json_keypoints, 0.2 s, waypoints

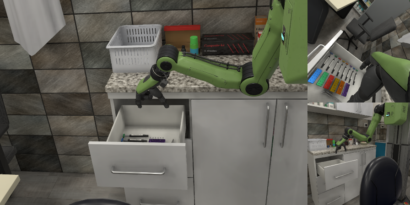R 506 -303 264, -16 -21 -96, 98 -18 -12, 61, tips 15 -5 125, 15 99 125, 6 43 74, -10 40 66. Camera 289 802 943, 16 -84 -51, -99 -14 -8
{"arm": {"points": [524.9, -277.8, 380.0, 465.9, -296.0, 269.3, 545.5, -310.3, 259.2], "thumb": [15.2, -5.2, 124.8], "index": [14.8, 99.1, 125.3], "middle": [6.5, 43.5, 74.2], "ring": [-9.9, 40.4, 65.8]}}

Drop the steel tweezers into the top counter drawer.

{"done": true}
